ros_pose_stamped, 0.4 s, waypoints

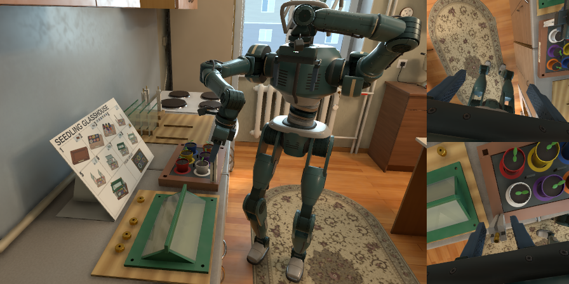R 592 -142 142, 10 -25 -96, -93 -36 0, 44. L 413 53 378, 0 0 -100, 0 -100 0, 110. Base. Camera 1346 277 596, -79 -44 -42, -50 87 2
right_pose: {position: {x: 0.5917, y: -0.1424, z: 0.1417}, orientation: {x: 0.817, y: -0.560, z: 0.113, w: 0.077}}
right_gripper: {position: 0.0444}
left_pose: {position: {x: 0.4134, y: 0.0531, z: 0.3777}, orientation: {x: 1.000, y: 0.001, z: 0.000, w: 0.000}}
left_gripper: {position: 0.1100}
base: {forward: 0.0000, left: 0.0000, turn_left: 0.000}

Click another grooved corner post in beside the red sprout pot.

right_pose: {position: {x: 0.5822, y: -0.1586, z: 0.2106}, orientation: {x: 0.818, y: -0.559, z: 0.113, w: 0.077}}
